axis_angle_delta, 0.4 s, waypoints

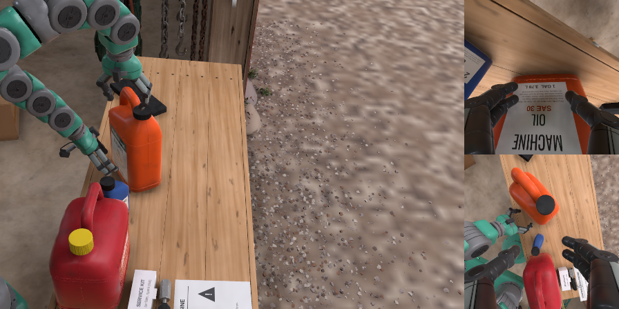R 545 -211 1245, 17 10 -98, 51 -86 0, 65, tips 0 -42 145, 12 40 147, -12 41 147. L 565 -94 949, 47 -23 -85, 45 89 0, 74, tips 0 46 146, 12 -45 146, -12 -45 146. Camera -150 -1013 1990, 63 42 -65, 62 -77 11

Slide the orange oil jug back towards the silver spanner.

right gripper: 6.5; thumb: 0.0 0.0 0.0; index: 0.0 0.0 0.0; middle: 0.0 0.0 0.0
left position: 2.1 -0.8 -0.1; rotation: 0.07 -0.08 0.99 0.5; gripper: 7.4; index: 0.0 0.0 0.0; middle: 0.0 0.0 0.0
